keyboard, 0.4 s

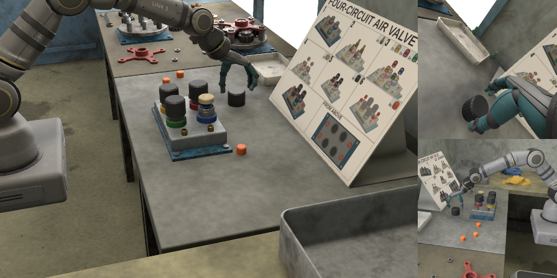R 63 515 1196, 0 100 0, 96 0 27, 64, tips 12 1 105, 20 77 105, 5 77 106. Base. Camera 562, -1 49 87, 100 2 0

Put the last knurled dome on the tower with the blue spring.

> f11 x14 thumb 0 5 0 index 0 -6 0 middle 0 -6 0
